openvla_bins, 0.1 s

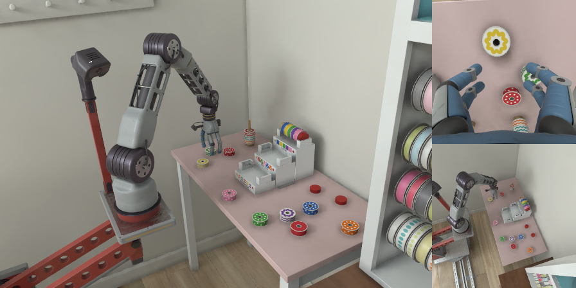R -22 18 1761, 6 90 44, -44 -37 82, 75, tips 19 -45 147, 18 46 147, -18 45 147, -18 -46 146. Base. Camera 856, -6 -90 -44

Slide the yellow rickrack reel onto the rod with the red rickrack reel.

118 137 123 128 132 130 153 128 128 128 128 128 128 128 128 128 128 128 128 128 128 128
